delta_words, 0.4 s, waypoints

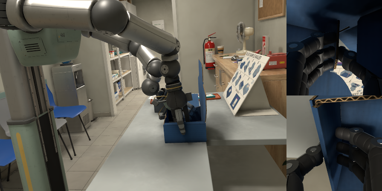R 114 341 864, 12 98 -13, 17 11 98, 8, tips 0 -16 145, 23 10 144, 0 9 144, -23 9 143. L 182 346 1055, 74 64 21, -28 0 96, 0, tips 0 10 143, 23 -4 145, 0 -4 145, -23 -4 145. Base. Camera 393, -2 22 97, 99 10 0

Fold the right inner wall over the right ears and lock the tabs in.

R right 1 down 3 near 2 tipaway 10 ccw 1 tipright 2 close 8t500524488i500493497m500489496r500485492 L left 2 down 12 away 3 tipleft 1t500474484i500513494m500512494r500514493 B500500500
